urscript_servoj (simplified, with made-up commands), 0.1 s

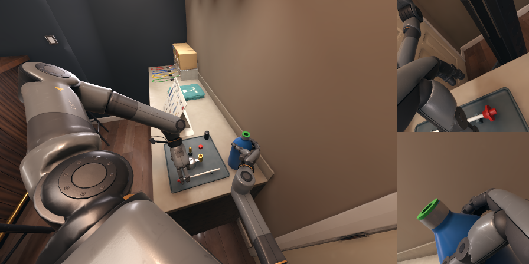R joints 15 2 -46 76 -70 -38 169, 608 114 177, 65 73 -21, 75 -67 1, 83, tips 23 -10 123, 27 84 125, 6 93 124, -17 92 121. L joints 75 99 -106 124 131 -54 -105, 325 307 115, 0 -1 -100, 44 90 -1, 96, tips 17 11 122, 29 -105 124, 6 -105 124, -13 -40 66. Torso joints 792. Base. Head 36 44. Camera 111 48 690, 58 42 -70, 58 -81 0
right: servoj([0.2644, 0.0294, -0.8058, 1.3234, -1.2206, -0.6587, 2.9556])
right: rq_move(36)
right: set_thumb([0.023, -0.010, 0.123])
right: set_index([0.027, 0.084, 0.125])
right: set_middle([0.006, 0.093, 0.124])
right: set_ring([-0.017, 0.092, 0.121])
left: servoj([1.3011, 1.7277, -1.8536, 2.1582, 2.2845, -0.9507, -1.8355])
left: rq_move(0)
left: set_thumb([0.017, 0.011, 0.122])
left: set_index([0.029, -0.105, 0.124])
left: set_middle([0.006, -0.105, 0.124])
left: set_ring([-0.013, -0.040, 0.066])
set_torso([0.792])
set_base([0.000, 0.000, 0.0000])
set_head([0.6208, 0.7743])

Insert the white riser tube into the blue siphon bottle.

right: servoj([0.2708, 0.0310, -0.8038, 1.2842, -1.2256, -0.6510, 2.9852])
right: rq_move(74)
right: set_thumb([0.019, 0.034, 0.125])
right: set_index([0.025, 0.058, 0.121])
right: set_middle([0.006, 0.079, 0.123])
right: set_ring([-0.016, 0.085, 0.121])
left: servoj([1.3350, 1.6794, -1.9225, 2.1198, 2.2927, -0.9250, -1.8643])
left: set_index([0.029, -0.104, 0.124])
left: set_middle([0.006, -0.106, 0.124])
left: set_ring([-0.013, -0.040, 0.067])
set_base([0.000, 0.000, 0.0002])
set_head([0.6196, 0.7742])
